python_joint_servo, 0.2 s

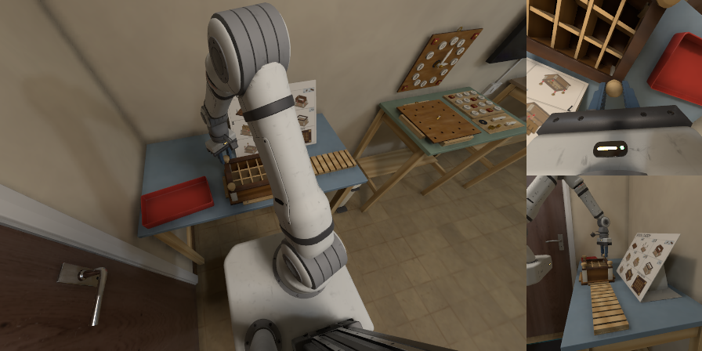R joints -18 31 112 0 38 166, 528 152 114, -1 0 -100, -53 85 0, 29. Torso joints 538. Base. Camera -7 132 738, 54 -15 -83, -26 -97 0
arm.servo_j([-0.314, 0.547, 1.948, -0.001, 0.655, 2.895])
arm.gripper.move(0.029)
torso.move(0.538)
base.move(0.000, 0.000, 0.000)

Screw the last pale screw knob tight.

arm.servo_j([-0.315, 0.542, 1.951, 0.000, 0.656, 2.892])
arm.gripper.move(0.023)
